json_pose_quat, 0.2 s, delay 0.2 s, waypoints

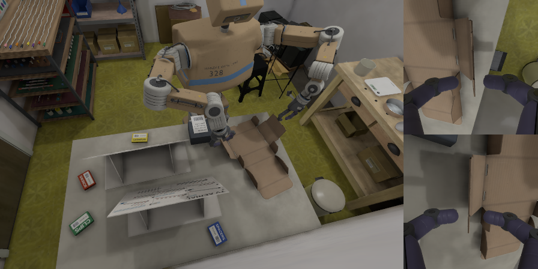R 403 -166 133, 1 28 -96, 4 96 28, 30, tips 0 -23 130, 0 23 131. L 417 195 133, -1 -27 -96, 3 96 -27, 30, tips 0 24 130, 0 -23 130. Base. Camera 757 -509 973, -44 27 -85, 44 90 6
{"right": {"position": [0.403, -0.166, 0.133], "rotation": [0.002, 0.019, 0.990, 0.141], "gripper": 0.030, "thumb": [0.000, -0.023, 0.130], "index": [0.000, 0.023, 0.131]}, "left": {"position": [0.417, 0.195, 0.133], "rotation": [0.002, -0.018, -0.990, 0.137], "gripper": 0.030, "thumb": [0.000, 0.024, 0.130], "index": [0.000, -0.023, 0.130]}, "base": [0.000, 0.000, 0.000]}

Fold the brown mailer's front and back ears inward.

{"right": {"position": [0.385, -0.157, 0.133], "gripper": 0.023, "thumb": [0.000, -0.022, 0.130], "index": [0.000, 0.019, 0.131]}, "left": {"position": [0.413, 0.175, 0.143], "rotation": [-0.008, 0.098, -0.982, 0.161], "gripper": 0.023, "thumb": [0.000, 0.022, 0.130], "index": [0.000, -0.018, 0.131]}}
